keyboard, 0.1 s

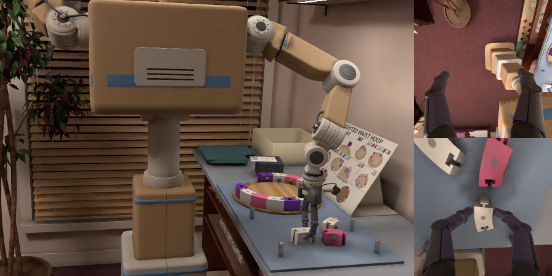R 330 578 1264, 0 100 0, 8 0 -100, 37, tips 0 -27 146, 0 27 146. L -455 101 1562, 0 100 0, 98 0 21, 126, tips 0 75 146, 0 -74 147. Base. Camera 1390, 1 23 97, 100 -4 0

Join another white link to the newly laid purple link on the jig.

R> f1 x21 thumb 0 2 0 index 0 2 0
